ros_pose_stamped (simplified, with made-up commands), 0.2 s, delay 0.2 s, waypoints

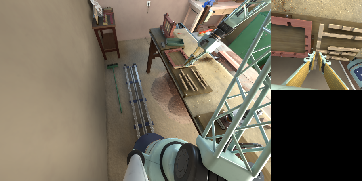R 812 -32 86, -27 35 -90, -87 -48 7, 13. Base. Camera 44 231 688, 49 16 -86, 31 -95 0
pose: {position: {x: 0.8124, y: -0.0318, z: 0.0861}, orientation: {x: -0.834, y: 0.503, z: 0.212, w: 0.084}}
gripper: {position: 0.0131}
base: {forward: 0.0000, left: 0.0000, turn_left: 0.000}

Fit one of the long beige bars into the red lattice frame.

pose: {position: {x: 0.8392, y: -0.0080, z: 0.0852}, orientation: {x: -0.900, y: 0.370, z: 0.224, w: 0.047}}
gripper: {position: 0.0000}
base: {forward: 0.0003, left: 0.0000, turn_left: 0.000}
